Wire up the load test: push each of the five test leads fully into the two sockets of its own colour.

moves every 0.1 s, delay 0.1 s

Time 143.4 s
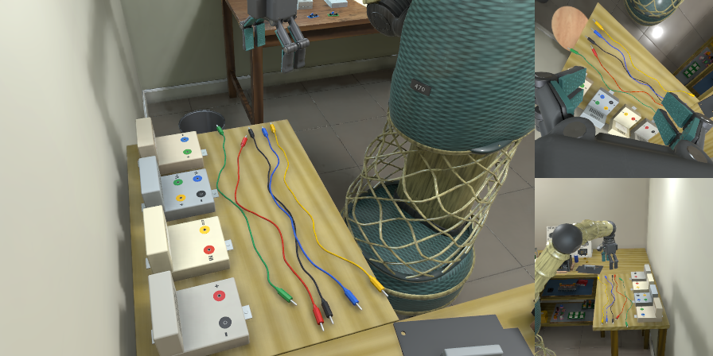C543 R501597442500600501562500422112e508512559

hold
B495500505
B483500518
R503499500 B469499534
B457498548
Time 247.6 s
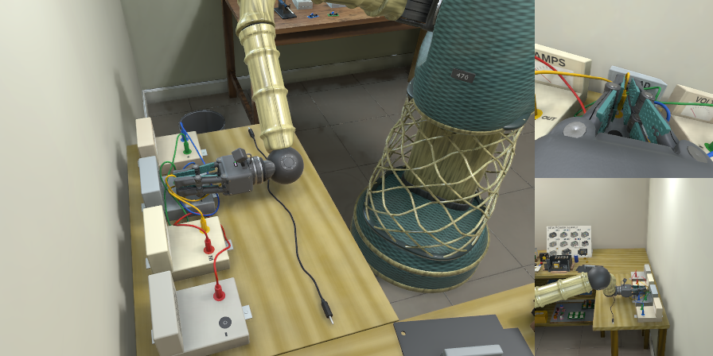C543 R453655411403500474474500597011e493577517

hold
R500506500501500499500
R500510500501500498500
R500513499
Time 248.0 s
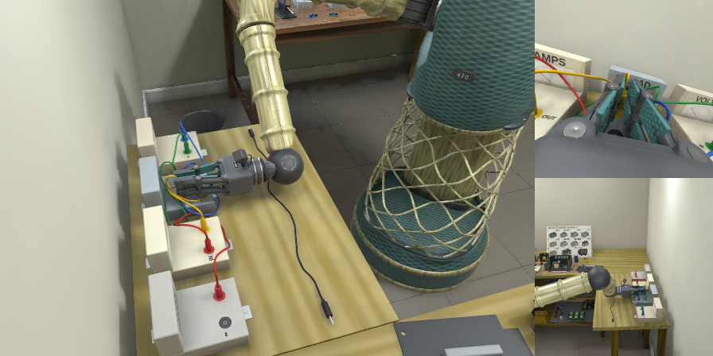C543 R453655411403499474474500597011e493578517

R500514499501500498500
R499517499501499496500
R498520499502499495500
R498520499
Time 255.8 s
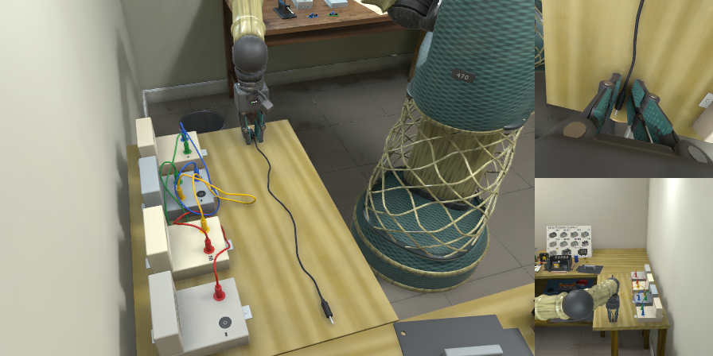C543 R489669476500600500404500471022e489567588

hold
hold
hold
hold
R500490498
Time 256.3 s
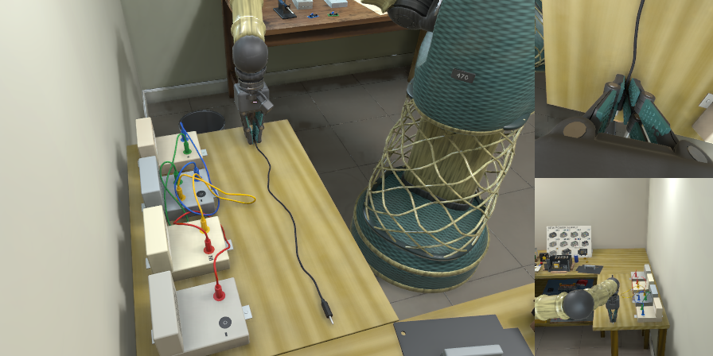C543 R489669476500600500404500471011e489567588

R500480496499501501500
R500471488498506505500
R499467479497512511500
R498472474494518517500
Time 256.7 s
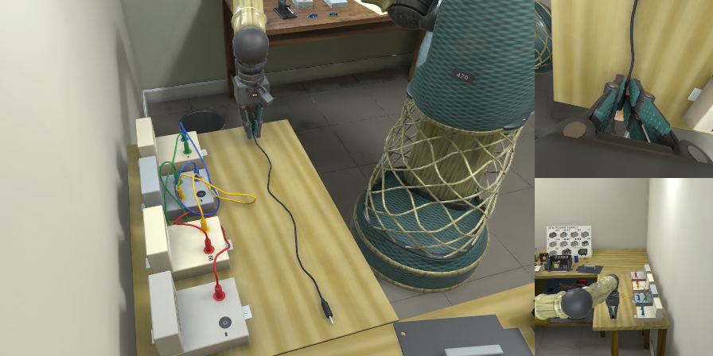C543 R488662474497600498403497475011e491564588

R498480474490522521500
R497485476487524522500e509475479
R497487476484524522500e509478474
R497490474482522521500e508481469
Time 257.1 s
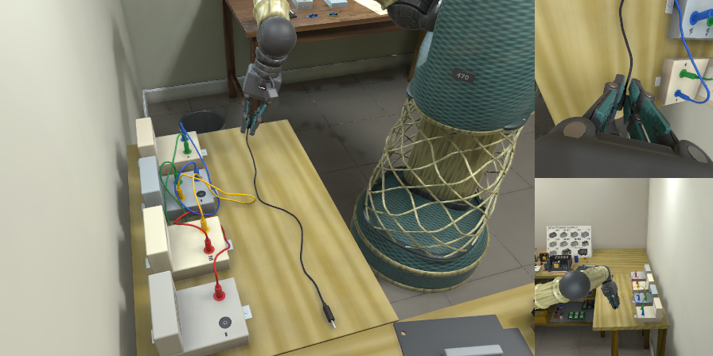C543 R487652462467594491406468508011e495551578

R497491473480521521500e506486464
R497493474478520521500e503494461
R497495474476519520500
R497497473474517520500
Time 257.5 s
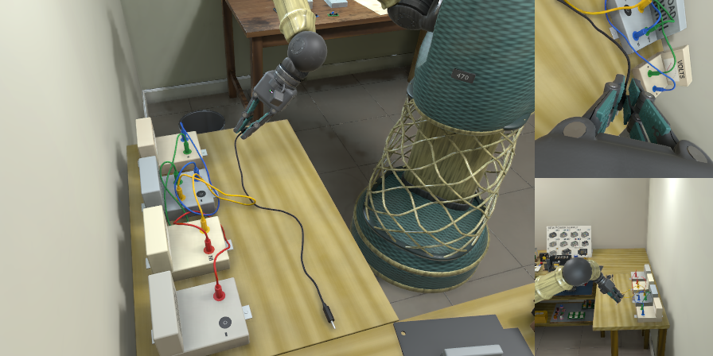C543 R486648451436574482429450549011e498544563

R497497473473515519500
R496499473472513519500
R495500474471511519500
R493502474470508519500
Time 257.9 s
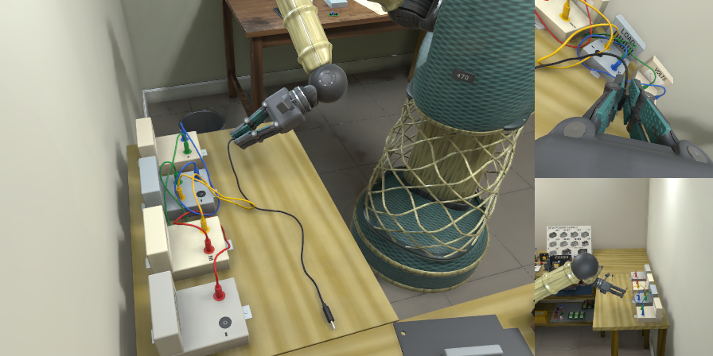C543 R484646439413544476458461582011e497549542

R489503474470506518500
R480506476474503516500
R472507478479502513500
R469506484488501507500
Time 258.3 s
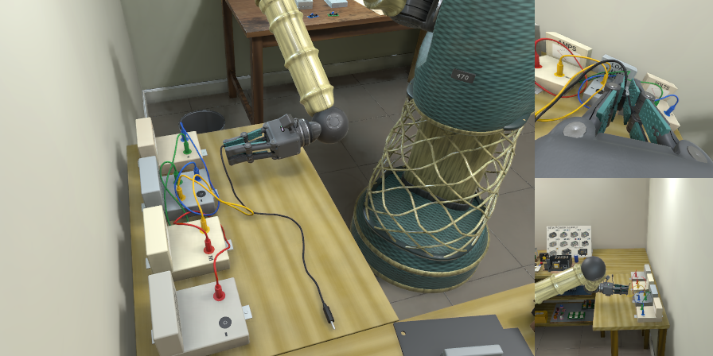C543 R478647428404509474473491596011e496562525

R470505490
R474502494
R478502494
R483504491
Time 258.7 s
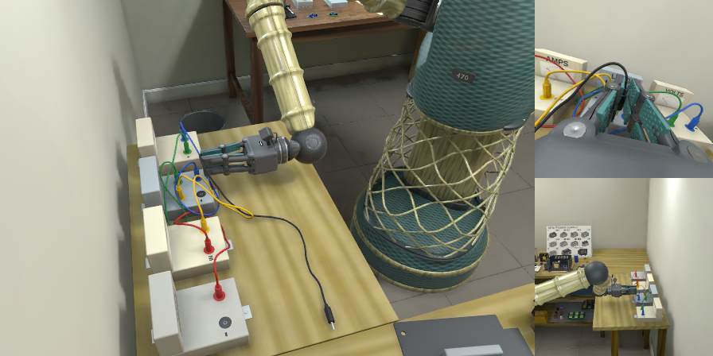C543 R466649422403500474474500597011e494568522

R488505489
R497504486
R504503485
R507502486
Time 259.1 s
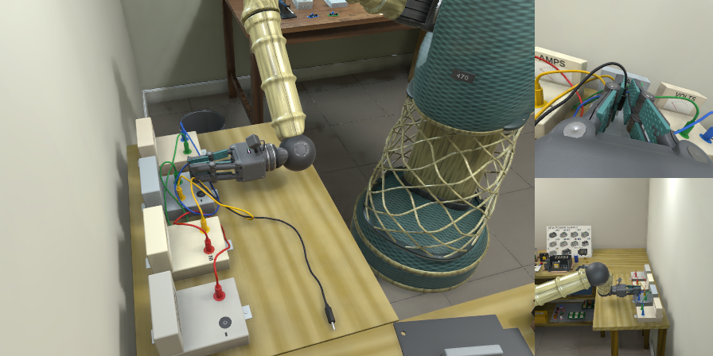C543 R460651417403501474474500597011e494570519

R506500489
R505497493
R505496496
R503497498
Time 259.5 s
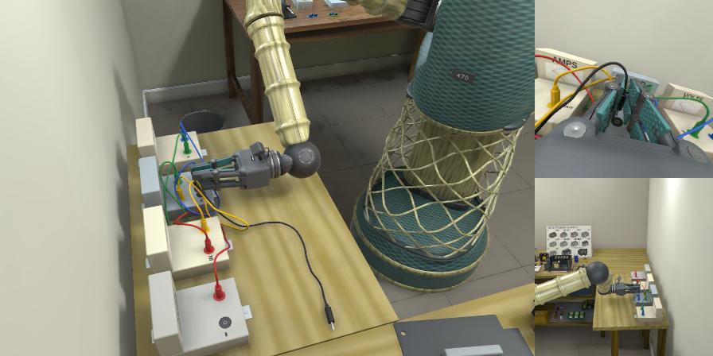C543 R463651412403501474474500597011e496571515

hold
hold
hold
hold
R502501504
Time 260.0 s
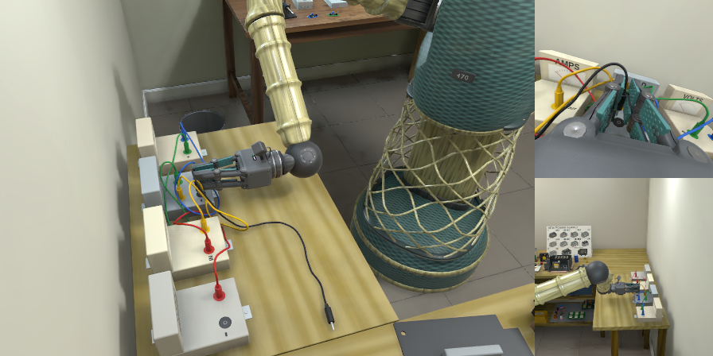C543 R463651412403501474474500597011e496571514

R502503507
R502505505
R501507502
R501508500500500501500
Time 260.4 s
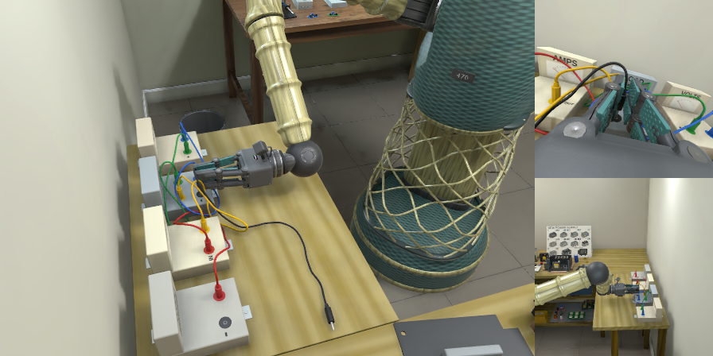C543 R464653414403501474474500597011e495572515

R501507500e501502495
hold
hold
hold
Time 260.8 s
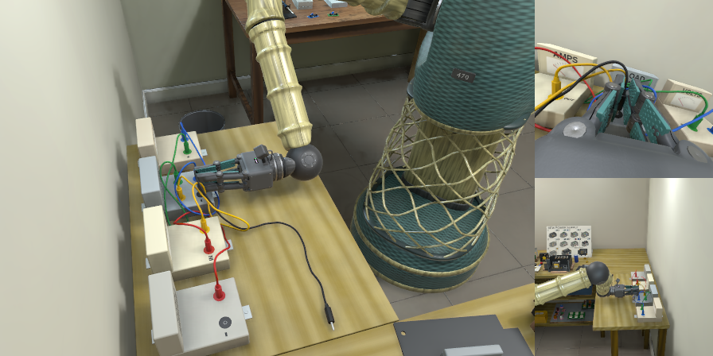C543 R464654414403499474474500597011e495573514

R500505500
R500507500
hold
hold
hold
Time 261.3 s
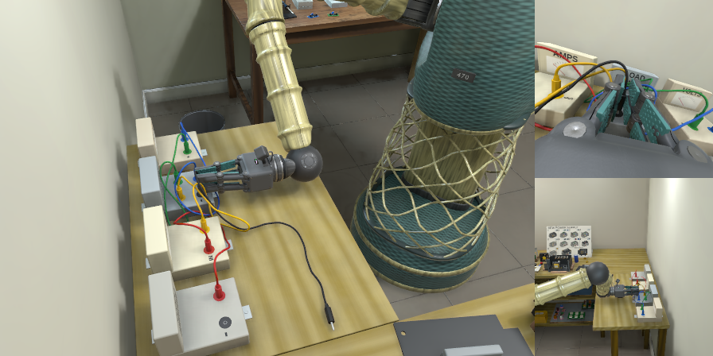C543 R464655414403499474474500597011e495573513

hold
R499508500500500498500
R499512500500500497500
R499514500501500497500
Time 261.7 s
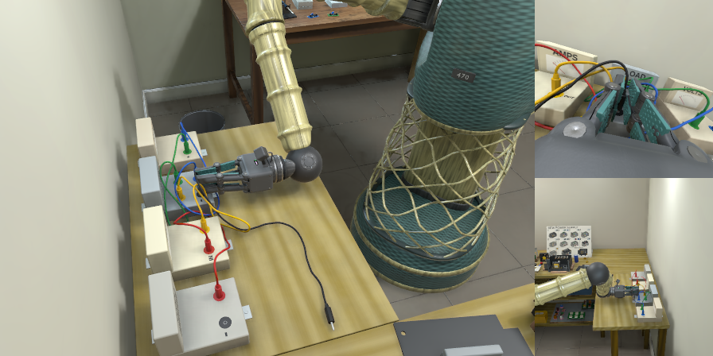C543 R464656414403499474474500597011e495574513

R499517500502500496500
R499517500
hold
R499512500501499497500
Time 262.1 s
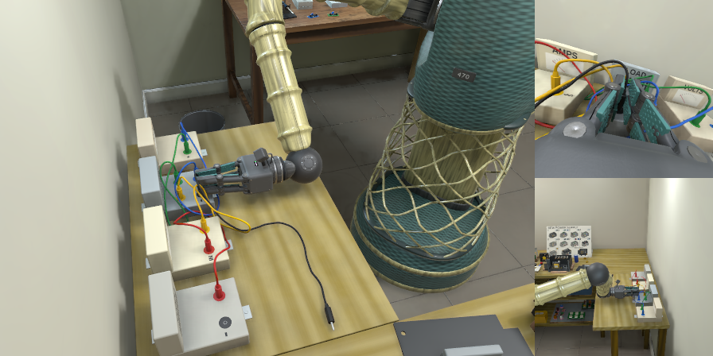C543 R464657414403500474474500597011e495575513

R500507500501499498500
R500503500501500499500
R500501500
R500501500500500500500
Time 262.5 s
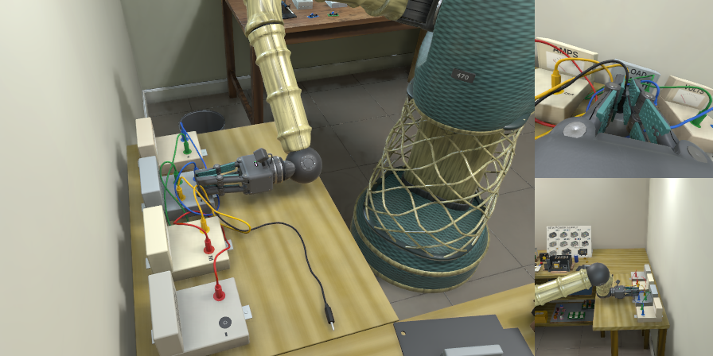C543 R464657414403500474474500597011e495574513

hold
hold
R500505500500500498500
R499509500500500497500
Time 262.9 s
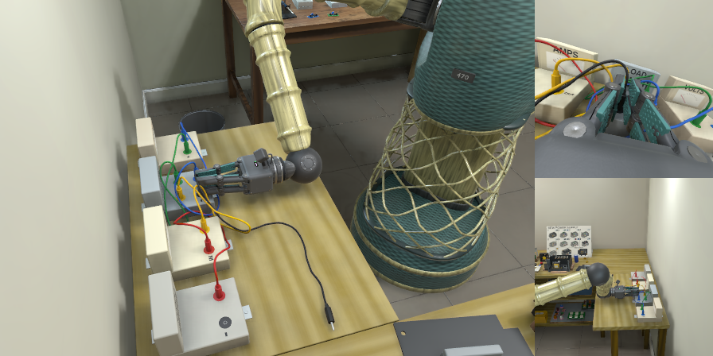C543 R464657414404500474474500596011e495574513

R499513500501500497500
R499517500502500496500
R498518500
hold
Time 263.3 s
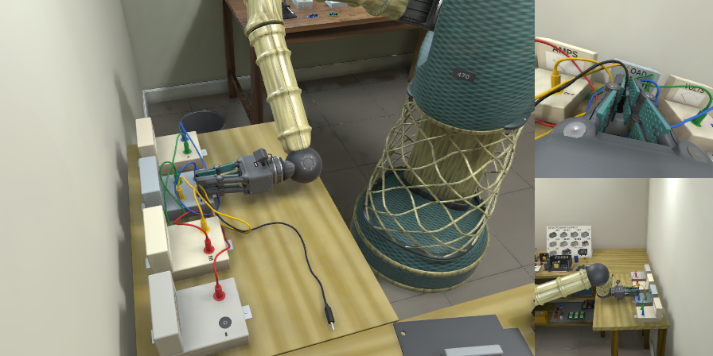C543 R464657414403500474474500597011e495575513

R499513500501500497500
R500507500501500498500
R500503500501500499500
R500500500500500500500
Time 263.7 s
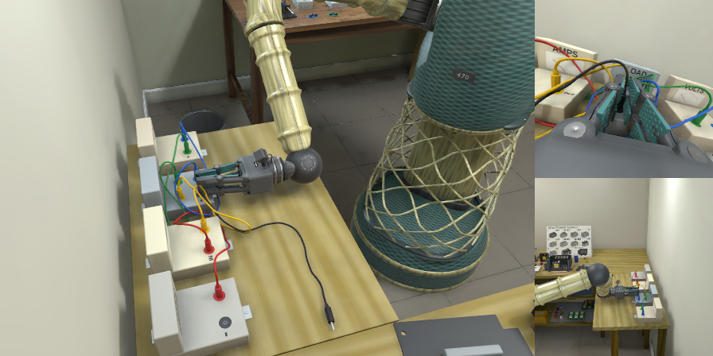C543 R464657414403500474474500597011e495575513

hold
hold
R500500500500500500516
hold
hold
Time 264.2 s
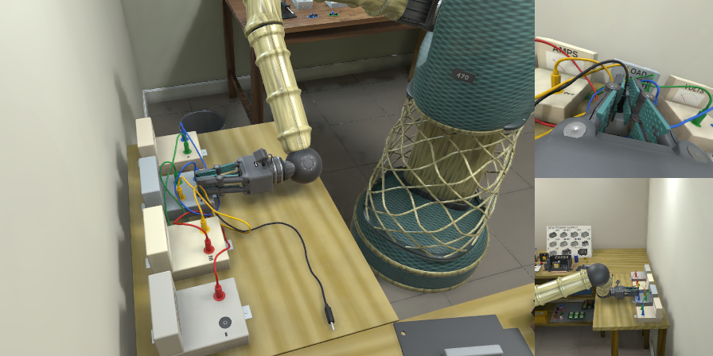C543 R464657414403500474474500597014e495575513

hold
R503499501
R507499502
R515499504
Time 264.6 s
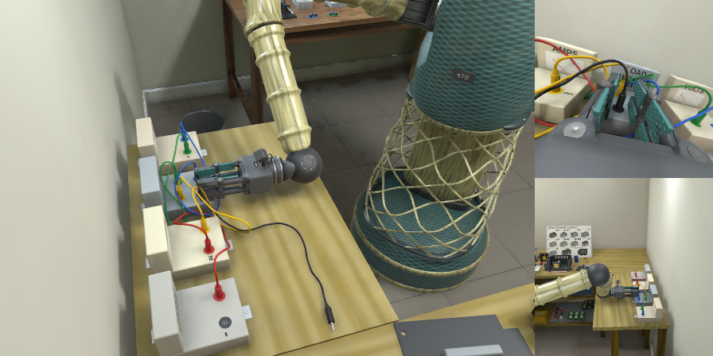C543 R464657414403500474474500597027e495575514

R526498506500500499500e504493497
R535490505499500495500
R542479501497500488500
R540477493493502480500
